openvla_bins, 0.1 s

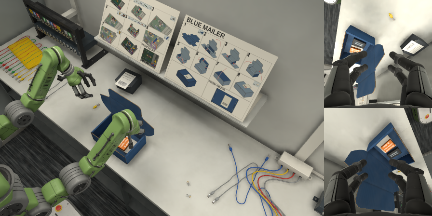R -142 103 1268, -2 21 98, -98 20 -6, 51, tips 18 -33 147, 18 33 147, -18 33 146, -18 -34 147. L -359 -88 1381, 41 52 75, 10 -84 53, 50, tips 18 33 146, 18 -33 147, -18 -33 146, -18 33 147. Base. Camera 2168, 0 -59 -81

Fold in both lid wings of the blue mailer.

128 128 128 128 128 128 103 128 128 128 128 128 128 128 128 128 128 128 128 128 128 128 128 128 128 102 128 128 128 128 128 128 128 128 128 128 128 128 125 109 133
